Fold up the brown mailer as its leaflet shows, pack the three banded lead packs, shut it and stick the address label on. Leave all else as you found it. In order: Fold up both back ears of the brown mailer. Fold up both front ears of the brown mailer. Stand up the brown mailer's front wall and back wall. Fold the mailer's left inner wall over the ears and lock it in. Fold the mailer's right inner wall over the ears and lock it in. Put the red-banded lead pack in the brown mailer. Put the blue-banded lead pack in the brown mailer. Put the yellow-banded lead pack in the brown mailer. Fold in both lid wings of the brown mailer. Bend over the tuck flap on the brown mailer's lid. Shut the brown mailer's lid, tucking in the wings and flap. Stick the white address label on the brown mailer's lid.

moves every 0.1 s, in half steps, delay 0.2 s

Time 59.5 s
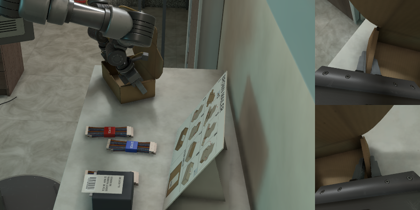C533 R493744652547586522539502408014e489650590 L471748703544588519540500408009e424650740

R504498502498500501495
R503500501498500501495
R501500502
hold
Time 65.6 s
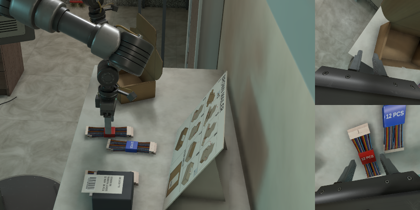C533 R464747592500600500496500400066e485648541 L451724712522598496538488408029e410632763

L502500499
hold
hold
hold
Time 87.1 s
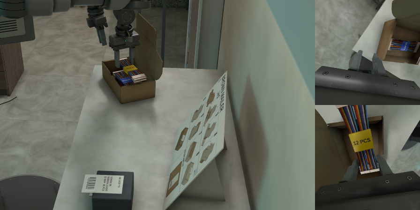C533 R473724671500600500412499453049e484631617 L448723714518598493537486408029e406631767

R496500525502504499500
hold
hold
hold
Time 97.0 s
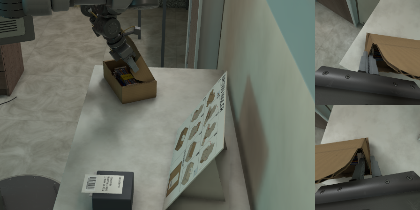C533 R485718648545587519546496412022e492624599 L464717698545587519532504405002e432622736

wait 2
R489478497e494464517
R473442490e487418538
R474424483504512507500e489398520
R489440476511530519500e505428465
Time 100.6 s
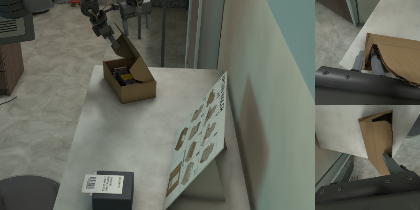C533 R486690673507598518409514461080e489604603 L464717698545587518532504405022e432622736

L481456490e510450481
L475450489e509440476
R500500500 L477462500489502497500e484460525
L475486517470508492500
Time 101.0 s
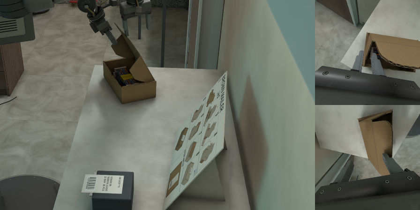C533 R486690673507598518409514461080e489604603 L461711697545587518532504405022e432618735

L476506535454512488478e363554690
L476514539446516483500e312590706
L482518533444518479500e287608671
L490524515448524477500e298618621
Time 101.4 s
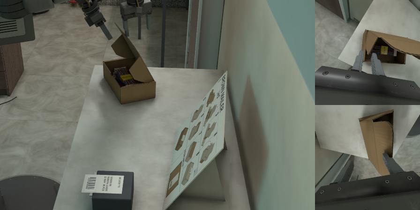C533 R487690672507598518409514461080e489604603 L457709700550587497526482405015e421617753

L500532500450528473500e335608570
L505540493452530472500
L506542494451530471500
L501544495450530473500
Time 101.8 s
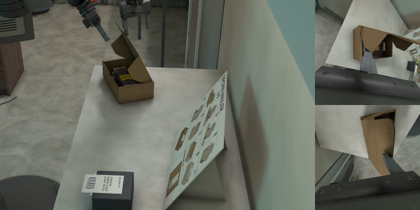C533 R486690673507598518409514461080e489604603 L455715702557571460506448415000e385637778

L498544497450530473500
L497542495450530473500
L495534496459524477500
L495520496476514486500
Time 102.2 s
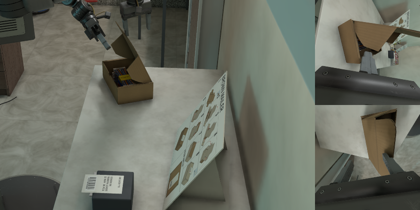C533 R487690673507598518409514461080e489604603 L455723701556542429480424439000e374652778

hold
hold
hold
hold
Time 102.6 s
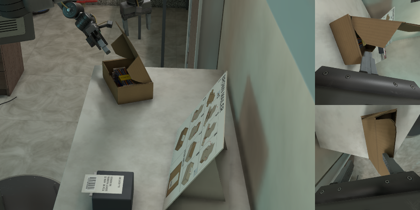C533 R487690673507598518409514461080e489604603 L455726700552526419468418453000e374662773

hold
L498500501
hold
L498498501
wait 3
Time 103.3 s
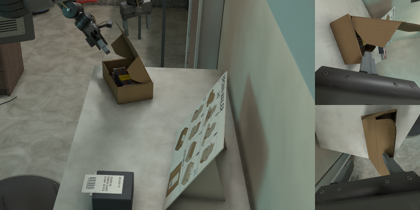C533 R487690673507598518409514461080e489604603 L454726700552527419468418453000e374662774

L505506481500504500500
L511512466500508500500
L512516461500510500500
L511516471500508500500
L507518480
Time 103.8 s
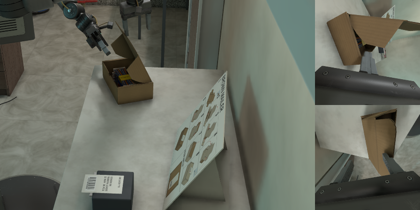C533 R486690673507598518409514461080e489604603 L455727697550527418467418454000e376663772

R495500503 L504520486
R481500523500506500500 L502518492
R462500547500512500500 L501512497
R450506566 L500512500
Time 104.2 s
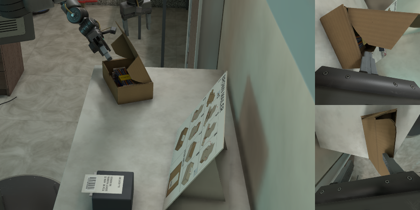C533 R486690673507598518409514461080e489604603 L457731693547527416466418455000e380666769

R447514568
R448522551
R453526531
R463530512503502501500
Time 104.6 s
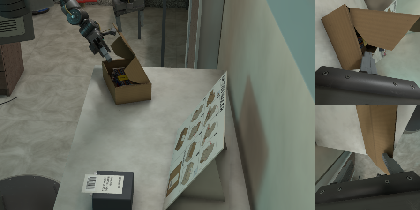C533 R478690683509598517407514466079e485605615 L457732692547526416465418455000e381667768

R471536503e497522511
R480540498e500522504
R483540498
R482544497
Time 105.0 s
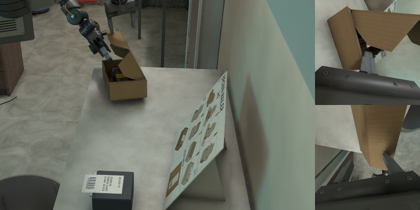C533 R471695686508598517407514466079e483609620 L457732693547526416465418455000e380667768

R482548497
R491548501
R505544504502500499480
R507538505503500494500
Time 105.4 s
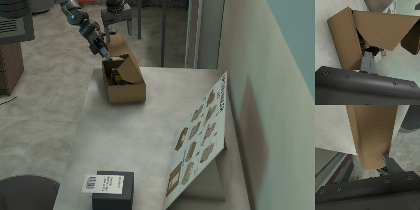C533 R467703685508598517407514466080e483614621 L457732692547526415465418456000e381667768

R506534503505500488471
R506528503505500485500
R506532503505500488485
R510534506504500486500
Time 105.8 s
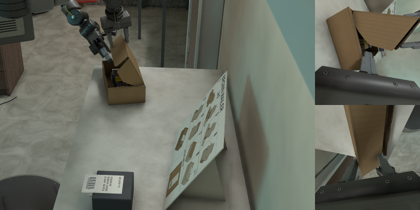C533 R468709686512597519408518467049e482618621 L457732692547526415465418456000e381667768

R520528507504500484490
R526516508504500484490
R523512508504500486494
R517506506
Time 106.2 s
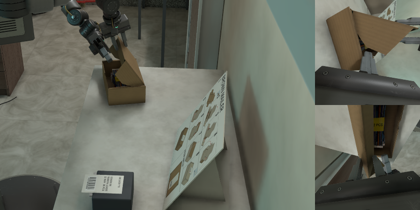C533 R470714687522595523410529468026e481621623 L457732692547525416465418456000e381667768

R506506503500498496514
R496502498500498500500
R485500495499500503524e499492503
R479494491 L498500508
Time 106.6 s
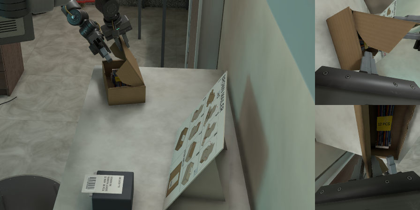C533 R473715687528593525412535468021e481622624 L457732692547525416465418456000e381667768

R474490492 L497492511
R482492492498498501500 L497484523e495476515
L489478534
R499500498 L478472561
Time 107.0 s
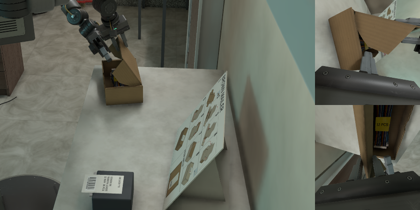C533 R470714686527593525412535469035e481621624 L457731692547526416466417455000e380666769

R500500500500500500497 L468474581
L476480562
R500500500500500500496 L490492527
hold
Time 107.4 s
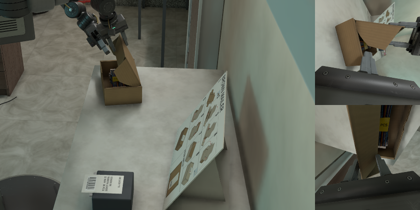C533 R469713686527593525412534468045e481620625 L453726703547527416466418455000e375660774

R501502497500500500503 L502500499
hold
hold
hold
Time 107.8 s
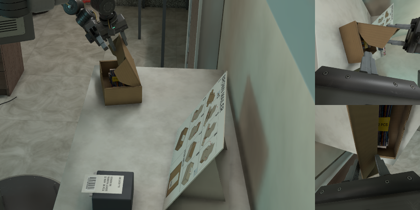C533 R469713686527593525412534468041e481620625 L452725707547527416466418455000e373658775

R502502499500500500497
hold
hold
hold
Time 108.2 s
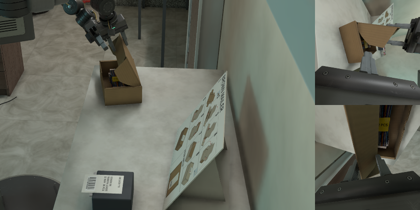C533 R469713686527593525412534468045e481620625 L452725707547527416466418455000e373658775

R488504495499508498510 L509496508515498514500
R476504491501518497500 L518492520530496529500
R468506488500524496500 L523486528542494536500
R470508487500522496500 L519488528543494538500
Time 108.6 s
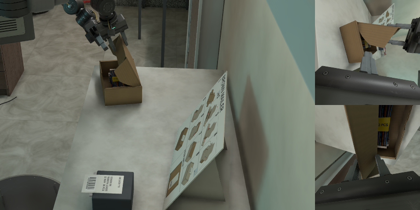C533 R469713686528593525411535470043e480620625 L452725707546530417468418452000e374657776

R473522490501514497500 L520486530544494537500
R475538493500506500507 L518486531544494537500e565416493
R482548497 L518486531543494538500
R486552496499502503507 L517486529539494535500
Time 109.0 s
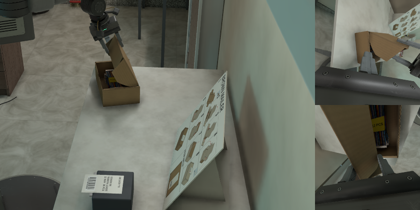C533 R463715684534592521409538483054e476622631 L456723713538563432490430429000e382641779

R494554497 L512490521527496523500
R495550499500500504497
R493540500497500515500
R486538499494500529522e519520473
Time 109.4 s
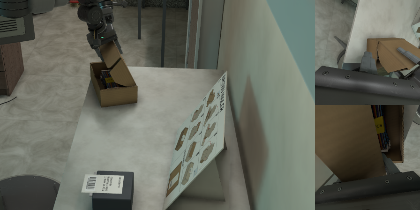C533 R460724683535592520409538484069e474629633 L460720718525584452506449414000e394628775

R476542498492498535500
R466550494494498534500
R478554499495498528500
R478566499494498529500
